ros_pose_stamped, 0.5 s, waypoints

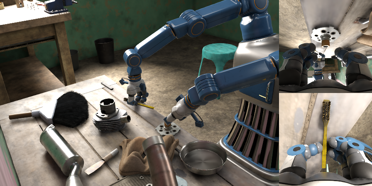R 632 -295 14, -3 -1 -100, -93 -36 4, 12, tips 0 -18 108, 15 16 109, -15 16 109. L 644 3 74, 13 -64 -76, 98 21 0, 41, tips 0 32 116, 15 -31 117, -15 -31 117. Camera 1212 746 649, -44 -78 -44, -85 53 -8
right_pose: {position: {x: 0.6324, y: -0.2951, z: 0.0142}, orientation: {x: 0.826, y: -0.564, z: -0.011, w: 0.014}}
right_gripper: {position: 0.0116}
right_thumb: {thumb_x: 0.0000, thumb_y: -0.0177, thumb_z: 0.1076}
right_index: {index_x: 0.0153, index_y: 0.0165, index_z: 0.1090}
right_middle: {middle_x: -0.0153, middle_y: 0.0165, middle_z: 0.1090}
left_pose: {position: {x: 0.6441, y: 0.0034, z: 0.0744}, orientation: {x: 0.591, y: 0.729, z: -0.218, w: 0.268}}
left_gripper: {position: 0.0406}
left_thumb: {thumb_x: 0.0000, thumb_y: 0.0324, thumb_z: 0.1157}
left_index: {index_x: 0.0152, index_y: -0.0308, index_z: 0.1173}
left_middle: {middle_x: -0.0152, middle_y: -0.0308, middle_z: 0.1173}

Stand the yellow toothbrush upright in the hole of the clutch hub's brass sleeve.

right_pose: {position: {x: 0.6324, y: -0.2953, z: 0.0142}, orientation: {x: 0.826, y: -0.564, z: -0.011, w: 0.014}}
right_gripper: {position: 0.0000}
right_thumb: {thumb_x: 0.0000, thumb_y: -0.0095, thumb_z: 0.1077}
right_index: {index_x: 0.0153, index_y: 0.0067, index_z: 0.1110}
right_middle: {middle_x: -0.0153, middle_y: 0.0087, middle_z: 0.1110}
left_pose: {position: {x: 0.6441, y: 0.0034, z: 0.0743}, orientation: {x: 0.591, y: 0.729, z: -0.219, w: 0.268}}
left_gripper: {position: 0.0404}
left_thumb: {thumb_x: 0.0000, thumb_y: 0.0322, thumb_z: 0.1160}
left_index: {index_x: 0.0152, index_y: -0.0306, index_z: 0.1174}
left_middle: {middle_x: -0.0152, middle_y: -0.0306, middle_z: 0.1174}
